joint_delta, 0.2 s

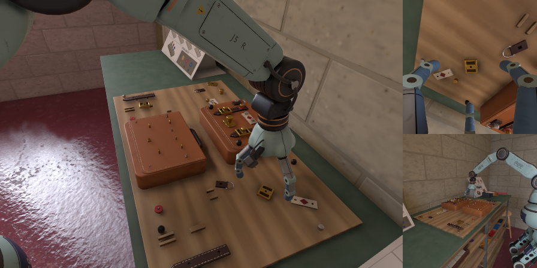R joints 18 40 78 -4 46 -85, 578 -212 77, 10 -13 -99, 34 94 -8, 122, tips 0 -69 147, 60 35 147, -60 34 147. Torso joints 279. Base. Camera 196 -385 503, 52 58 -63, 76 -65 3

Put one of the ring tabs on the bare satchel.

R499493498497514520482t500506500i490494500m509495500
